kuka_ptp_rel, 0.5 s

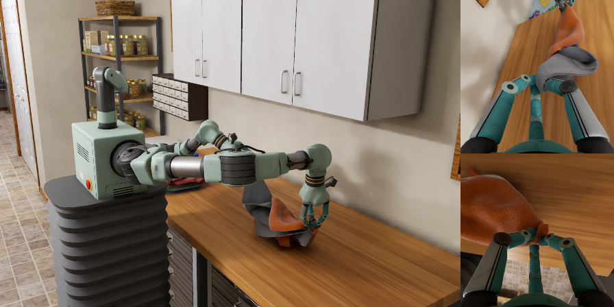R joints 114 67 -119 76 -101 92 -88, 514 -520 162, 14 12 -98, -40 -90 -17, 7, tips 0 -11 145, -3 9 142, -15 2 145. L joints 64 10 -53 106 -149 80 -98, 534 -157 247, 38 -78 -50, -90 -44 0, 0, tips 0 9 148, 6 -5 148, -4 -7 148. Torso joints 481. Base. Camera -417 -1452 765, 53 80 -28, 84 -55 1

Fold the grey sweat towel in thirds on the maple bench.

R: PTP_REL {A1 -10.42, A2 -0.65, A3 0.95, A4 -7.39, A5 5.22, A6 -7.47, A7 -12.47}
R: GRIP(9.4)
R: SET_index({index_x -0.3, index_y 0.5, index_z 1.2})
L: PTP_REL {A1 1.78, A2 -0.95, A3 -0.85, A4 -1.03, A5 0.90, A6 1.46, A7 -0.18}
L: GRIP(30.8)
